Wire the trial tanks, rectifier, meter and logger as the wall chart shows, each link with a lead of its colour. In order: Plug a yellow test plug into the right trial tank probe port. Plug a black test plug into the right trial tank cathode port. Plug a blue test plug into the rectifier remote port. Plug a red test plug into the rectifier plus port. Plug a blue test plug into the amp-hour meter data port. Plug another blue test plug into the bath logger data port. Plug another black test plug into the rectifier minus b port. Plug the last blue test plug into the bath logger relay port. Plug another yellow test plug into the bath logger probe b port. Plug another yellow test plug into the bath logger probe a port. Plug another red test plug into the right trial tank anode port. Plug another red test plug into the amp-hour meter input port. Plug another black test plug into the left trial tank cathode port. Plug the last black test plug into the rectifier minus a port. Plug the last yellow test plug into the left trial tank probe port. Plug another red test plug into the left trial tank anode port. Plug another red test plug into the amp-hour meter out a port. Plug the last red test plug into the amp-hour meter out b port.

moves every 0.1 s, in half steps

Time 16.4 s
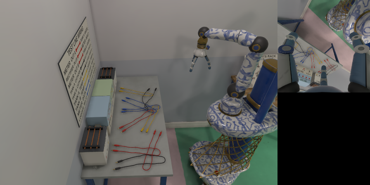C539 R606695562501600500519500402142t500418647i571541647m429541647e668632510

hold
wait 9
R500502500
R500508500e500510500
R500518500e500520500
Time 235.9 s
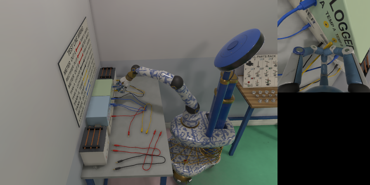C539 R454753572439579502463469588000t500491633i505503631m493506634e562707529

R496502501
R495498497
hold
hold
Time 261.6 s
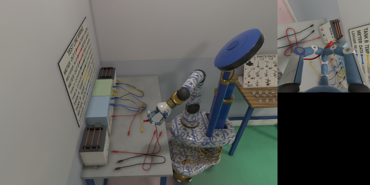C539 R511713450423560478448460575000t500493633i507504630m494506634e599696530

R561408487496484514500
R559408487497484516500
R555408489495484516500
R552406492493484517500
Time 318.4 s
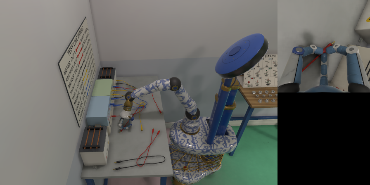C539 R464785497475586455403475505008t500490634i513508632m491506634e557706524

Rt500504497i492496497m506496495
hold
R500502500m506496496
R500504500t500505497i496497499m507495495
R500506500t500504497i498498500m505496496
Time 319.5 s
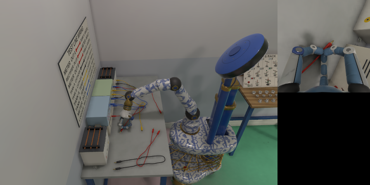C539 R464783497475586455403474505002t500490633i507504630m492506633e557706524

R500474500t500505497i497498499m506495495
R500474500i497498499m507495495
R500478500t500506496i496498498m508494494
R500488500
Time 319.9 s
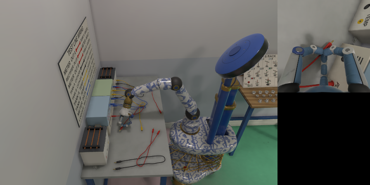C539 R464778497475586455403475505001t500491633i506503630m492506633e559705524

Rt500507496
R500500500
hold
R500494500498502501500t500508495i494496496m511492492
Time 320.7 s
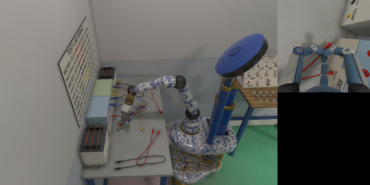C539 R465768498464584459407473526001t500491633i505503630m492506634e565702523

R509452510494558506500t500510493i492495494m513491489
R512462511496560506500t500511492i491494493m514490488
R512466511496560508500t500512491i489494491m515489486
R509468510498560507500
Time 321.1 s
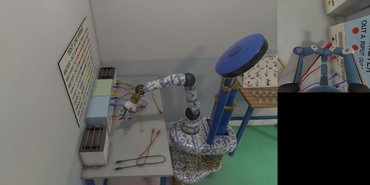C539 R467760501445580477430471565000t500492633i505503630m493506634e579697522

R507468508498560507500
R496472508498556507500
R475476506500544506500
R459484505502530506500
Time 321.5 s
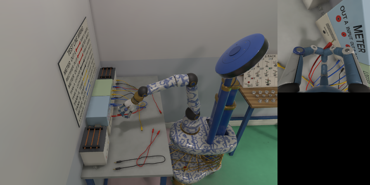C539 R464755503437578497458469585000t500492633i505503630m493506634e583697521

R461492502501516504500
R475498502
R488500502t500510493i492495494m513491489
Rt500509494i493496495m512491491
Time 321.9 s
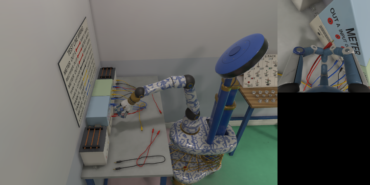C539 R458753504436577502464468588000t500492633i505503630m493506634e578698518

hold
Rm512491490
hold
hold
R492496501501502496500
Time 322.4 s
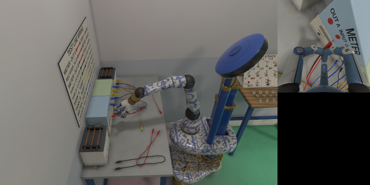C539 R458753504436577502464468588000t500492634i505503631m493506634e578698518

R483492499500506494500
R480494498500504494500
R485494499499502496500
R490500501
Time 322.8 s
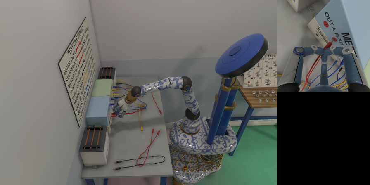C539 R455752504439580503465470589000t500492634i505503631m493506634e573700516

R493504504
R494506506
R493506504
hold
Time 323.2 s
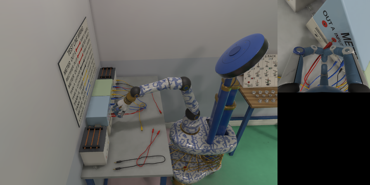C539 R453753505439579503466470589000t500492634i505503631m493506634e571700516

R496498499
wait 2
Rt500510492i491495493m513490488
Rt500509493i492495494m512491489
hold
R494500500501500502500
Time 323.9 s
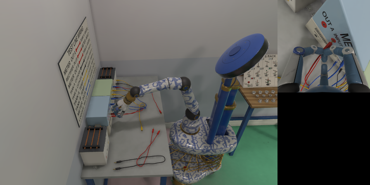C539 R453753505439579503466470589000t500492634i505503631m493506634e571700516

R489500499
R487500500501500504500t500510492i491495493m513490488
R485502500t500512492i490494492m515490487
R487500500t500513491i489493491m516489486
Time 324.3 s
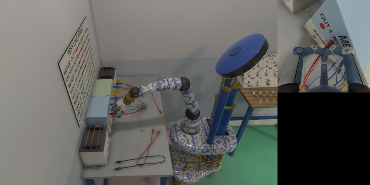C539 R451753504438578504466469589000t500491634i505503631m493506634e570701515

R484500501499500503500
R482500502
R479502500
hold
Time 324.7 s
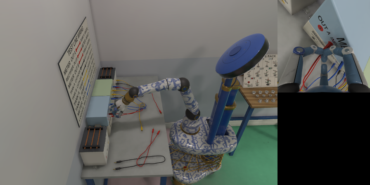C539 R450753504437578503466469589000t500491634i505503631m492506634e569701515

hold
R492502501t500512491
R496502501t500508493i494496494m511492489
R498502501t500498497i503502499m500498495
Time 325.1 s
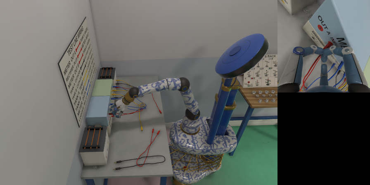C539 R450753504437577503466469589000t500491633i505503630m492506634e569701515

R501500502t500499499i503502502m499499498
R515490501t500493500i509505503m494502499
R537476497t500489501i513507503m489505500
R560462483t500491500i509505501m491505500
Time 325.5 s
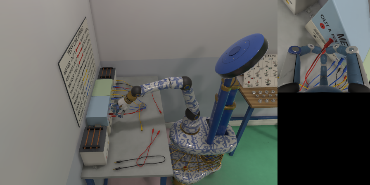C539 R455749504437577503466469589019t500482633i515508632m485508632e573700516

R573462466501498497500t500496500m495503501
R556490434500492494500i500501500m499501501
R530522404500490494500
R515540390500490494500
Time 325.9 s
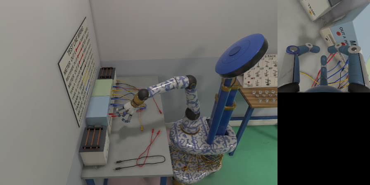C539 R466749487439579500461470587024t500480633i517510632m482510633e580698517

R515542388500488494500
R513542389500488494500
R513544389499488492500
R513542391500488494500
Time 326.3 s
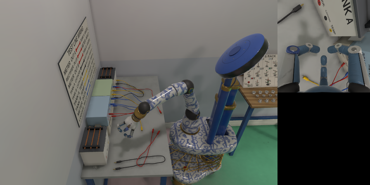C539 R469759462444583495451472583024t500480633i517510632m483510633e574701508

R513542391500488494500
R513542391498488494500
R512544393499488496500
R507542410501490496500
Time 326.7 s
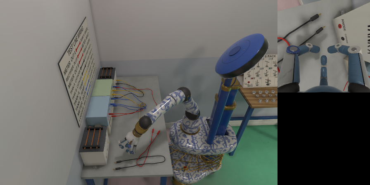C539 R471768441447585492444473579024t500480633i517510632m483510633e567707497

R498542429499492496500
R494536456
R493524477
R496512493500498500500
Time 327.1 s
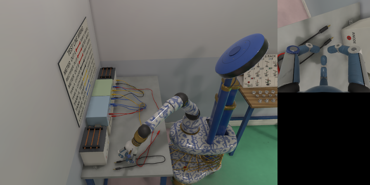C539 R470776429449586490441474577024t500480633i517510632m483510633e563712489

hold
hold
hold
hold
R493506498
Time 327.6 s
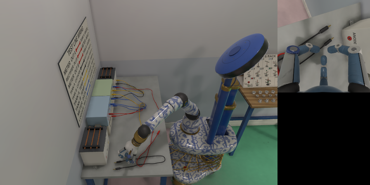C539 R470776430449586489441474576024t500480633i517510632m483510633e562712489

R486514494
R479522492
R477524495
R481526500
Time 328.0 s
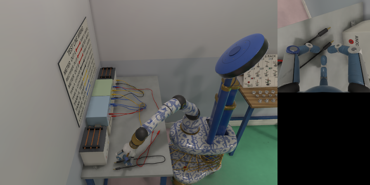C539 R467780428450586490441474576024t500480633i517510632m483510633e559716487

R489522504
R495512504
hold
hold
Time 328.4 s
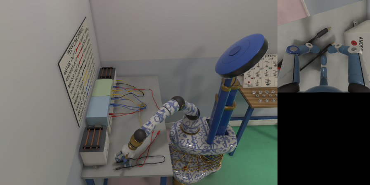C539 R465783429449586490441474576024t500480633i517510632m483510633e558717487

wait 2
R498502501
R497506503
R497506503
R499506504
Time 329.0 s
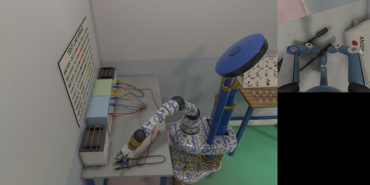C539 R464784429449586489441474576024t500480633i517510632m483510633e557717487

R499508504
R497506505
R500500500
hold
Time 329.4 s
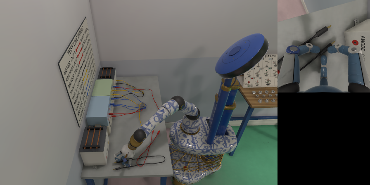C539 R464785430449586489441474576023t500480632i517510632m483510632e557717487

hold
Rm500499500
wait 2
Rt500501500i499499500
Rt500505500i496497500m504498500
hold
Rt500504500i496497500m504498500
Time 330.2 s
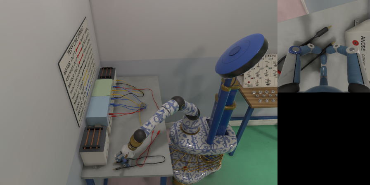C539 R464785429449586489441474576015t500485632i513508633m487508632e557717487

Rt500504500i496497500m504497500
Rt500504500i500501500m504497500
Rt500504500i501501500m504497500
Rt500504500m504498500
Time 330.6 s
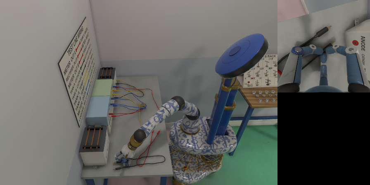C539 R464785429449586489441474576008t500489633i513508633m491505633e557717487

Rt500504500m504498500
Rt500501498i497498498m503498497
Rt500505496i491495495m508495494
Rt500508493i488493492m511493490
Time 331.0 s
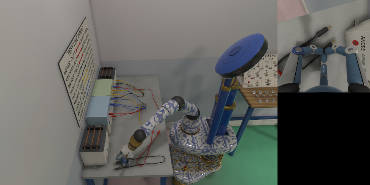C539 R464785430449586489441474576006t500490633i511506631m492505633e557717487

Rt500509494
R500502500i494496497
hold
R500502500m511492491
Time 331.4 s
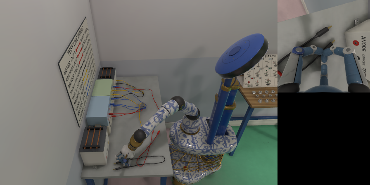C539 R464785429449586489441474576001t500491632i506503629m493506633e557717487

R500504500
R500502500
R500500500
R500496500
R500488500
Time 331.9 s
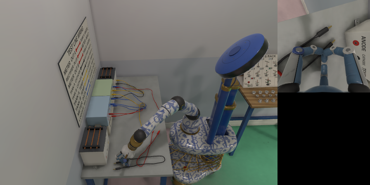C539 R464785429449586489441474576001t500491632i506503629m493506633e557717487

R500480500
R500474500
R500474500
R501474502
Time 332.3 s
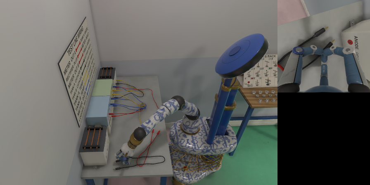C539 R464780429449586489441474576001t500491632i506503629m493506633e558716487

R498482501
hold
R500500500
hold
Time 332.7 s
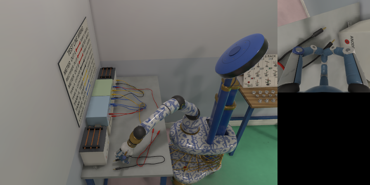C539 R464778430450586489441474576001t500491632i506503629m493506633e558716488

hold
R504486511499506503500
R509472527499512504500t500510493i492496494m513490488
R515476554501524508500t500511492i491495493m514490487
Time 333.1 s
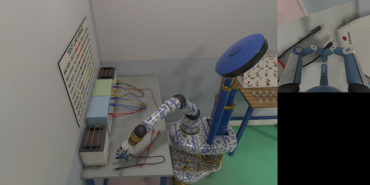C539 R465775432447585491445474579001t500491632i506503629m493506633e560714489

R513494574501536510500
R491512564501532508500t500510494i492496495m513490489
R465526543500520506500t500511492i491495493m514489487
R463526522501510502500t500509494i493496495m512490490
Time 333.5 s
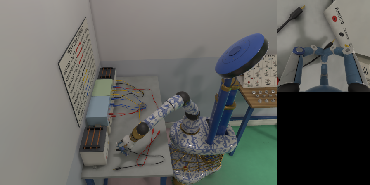C539 R462777446441581503464471589000t500492633i506503629m493506633e564711490

R473514509t500508494i494497496m511491491
R486506502501502502500
hold
hold
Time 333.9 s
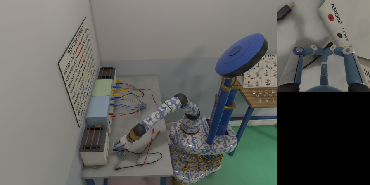C539 R459779447441581504467471590000t500492633i506503630m493506634e562713489

R500498500
hold
hold
R494496500499500498500
R485492500501500496500
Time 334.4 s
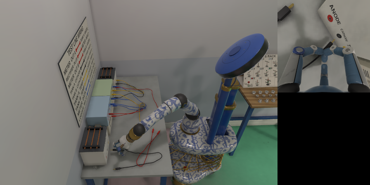C539 R458778447442581504466471590000t500492633i506503630m493506634e561714489

R483490499
R485492500499498498500
R489494499
R492498501
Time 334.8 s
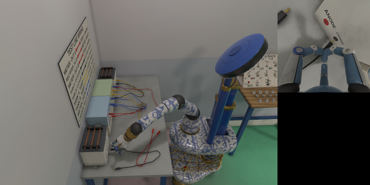C539 R455777447443582504465472589000t500492633i506503630m493506634e558716488

R492502502
R493506504
R493506504
R494506506
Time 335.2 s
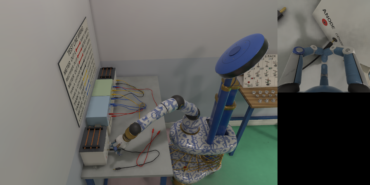C539 R453778447443582504465472589000t500492633i506503630m493506634e557716488

R495502504
R496498499
hold
hold
hold
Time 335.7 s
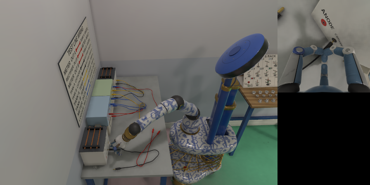C539 R453778448443582504465472589000t500492633i506503630m493506634e556717488

R497498499501500502500
R494498500501500504500
R492498501500500506500t500510493i492496494m513490489
R490500501501500508500t500511492i491495493m514490487
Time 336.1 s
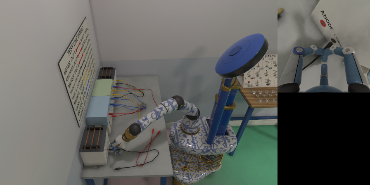C539 R452778447441581504466470589000t500492633i506503630m493506634e557717488

R488500502501500508500i490495492m515489486
R489500499500500506500t500512492
R487498500499502504500
R485500500
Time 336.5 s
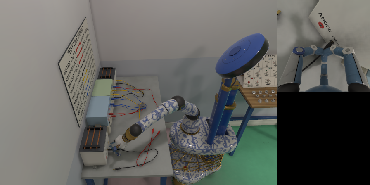C539 R451778447438578505468469589000t500492633i506503630m493506634e557717487

R484500503501500502500
R482500504
R482502502
hold
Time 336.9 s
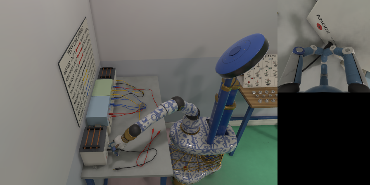C539 R449778447437578505468468589000t500491633i505503630m493506634e556718487

hold
R492500502t500512492m515490487
R497500503t500507494i495497495m510493490
R499500503t500498498i503502500m500498496
